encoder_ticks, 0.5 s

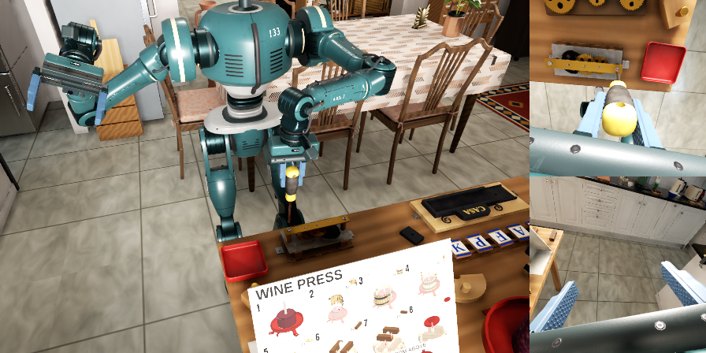R joints -1 60 50 132 -121 87 -5, 402 -468 473, 90 -17 -41, 3 -90 43, 110. L joints 86 11 -84 79 86 -94 -119, 487 -7 251, 0 -2 -100, -13 -99 2, 33. Torso joints 438. Base. Camera 1154 -261 816, -76 21 -61, 28 96 -1
2034,2733,2618,3554,673,3037,1987,110,3031,2169,1093,2950,3024,981,689,33,438,0,0,2048

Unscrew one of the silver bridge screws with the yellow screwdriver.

2035,2736,2616,3552,674,3037,1988,110,3017,2167,1093,2944,3014,986,620,0,438,0,0,2048
